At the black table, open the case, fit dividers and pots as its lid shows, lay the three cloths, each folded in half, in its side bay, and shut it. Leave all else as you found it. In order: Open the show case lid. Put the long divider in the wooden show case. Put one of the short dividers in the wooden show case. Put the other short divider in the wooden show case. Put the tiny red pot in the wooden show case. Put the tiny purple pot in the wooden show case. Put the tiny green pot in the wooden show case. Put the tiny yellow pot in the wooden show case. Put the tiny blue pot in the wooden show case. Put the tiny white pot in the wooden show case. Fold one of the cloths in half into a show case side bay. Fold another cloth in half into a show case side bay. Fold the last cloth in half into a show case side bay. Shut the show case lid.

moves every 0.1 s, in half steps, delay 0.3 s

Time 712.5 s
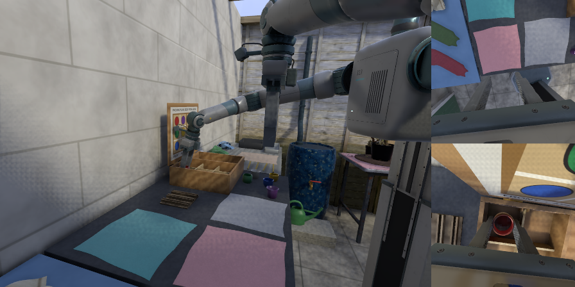C511 R466589509480598507530500595048e552497543 L534524376500600500530500595059e558469295

R502502499
R502504499498500501500
R504506500
R503506501
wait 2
R503498501
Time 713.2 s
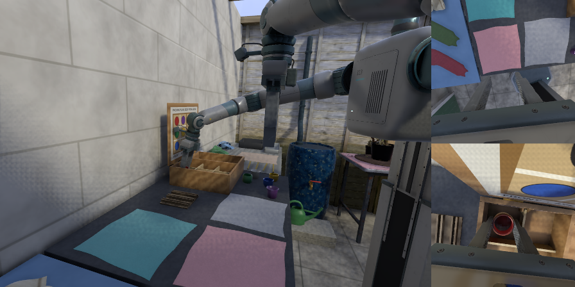C511 R466590509480598506530500595048e552498542 L534524376501600500530500595059e558469295

hold
hold
hold
hold
hold
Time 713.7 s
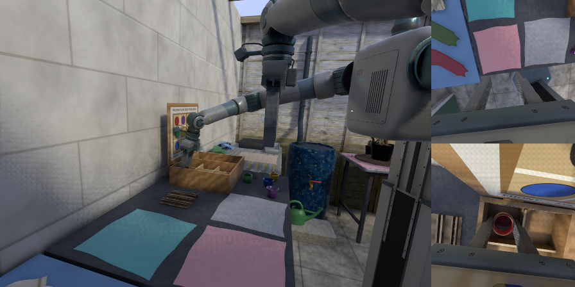C511 R466590509480598506530500595048e552498542 L534524376501600500530500595059e558469295

R503498501500500500511
hold
hold
hold
hold
hold
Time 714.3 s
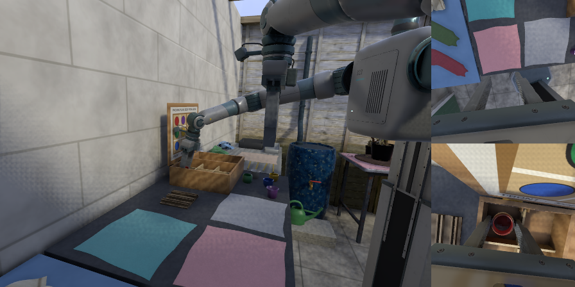C511 R466590509480598506530501595059e552498543 L534524376500600500530500595059e558469295

R504478498
R504454498
R504426500
R511412499
R529414491
R552428483500500500503
R578454476501500497500
R596478471
